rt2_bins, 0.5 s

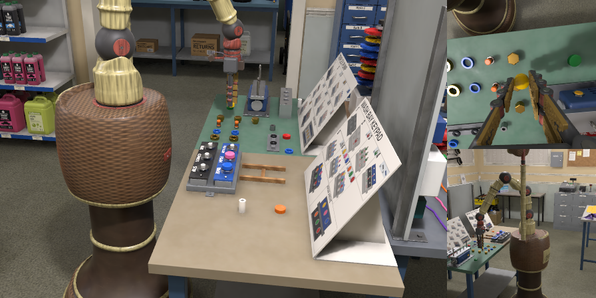R 345 328 908, 0 1 -100, -8 100 1, 28. Base. Camera 736 -1305 1498, -22 87 -43, 97 26 2

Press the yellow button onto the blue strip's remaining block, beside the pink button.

0 151 41 136 128 128 128 253 128 128 128
